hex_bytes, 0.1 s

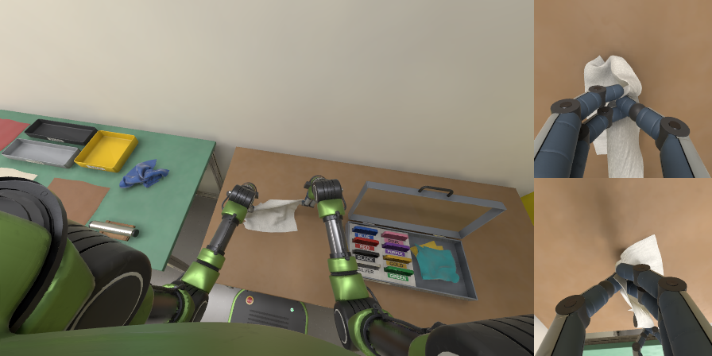R 166 815 398, -16 99 3, -22 0 -98, 0, tips 0 -5 146, 12 1 146, -12 6 148. L -75 882 403, 0 100 0, 13 0 99, 0, tips 0 1 144, 12 -8 146, -12 0 145. Base. Camera 1825, 0 85 53, 100 0 0

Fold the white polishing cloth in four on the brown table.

8187908668027EA819FFF8008008008008008008008008007FC854852800800800FFF800800800800800800800800800800800800
